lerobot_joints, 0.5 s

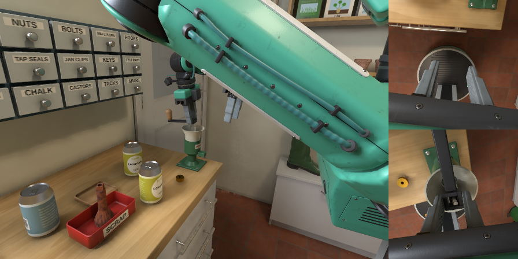R joints 109 29 -98 94 -70 100 -111, 570 -126 194, -13 -13 -98, -8 -99 14, 27. L joints 123 16 -91 117 -67 84 -89, 395 -31 251, 16 -2 -99, -16 -99 0, 42. Torso joints 577. Camera 257 563 412, 38 -87 -33, -91 -41 3
{"right_j1.pos": 109.1, "right_j2.pos": 28.6, "right_j3.pos": -97.7, "right_j4.pos": 93.7, "right_j5.pos": -70.1, "right_j6.pos": 100.2, "right_j7.pos": -110.6, "right_grip.pos": 25, "left_j1.pos": 123.0, "left_j2.pos": 16.0, "left_j3.pos": -90.6, "left_j4.pos": 116.9, "left_j5.pos": -67.2, "left_j6.pos": 83.9, "left_j7.pos": -89.2, "left_grip.pos": 38, "t1.pos": 576.8}

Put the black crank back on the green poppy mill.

{"right_j1.pos": 109.0, "right_j2.pos": 31.8, "right_j3.pos": -97.0, "right_j4.pos": 98.3, "right_j5.pos": -71.8, "right_j6.pos": 97.2, "right_j7.pos": -109.1, "right_grip.pos": 16, "left_j1.pos": 123.1, "left_j2.pos": 15.9, "left_j3.pos": -90.6, "left_j4.pos": 117.0, "left_j5.pos": -67.1, "left_j6.pos": 83.9, "left_j7.pos": -89.0, "left_grip.pos": 38, "t1.pos": 576.6}
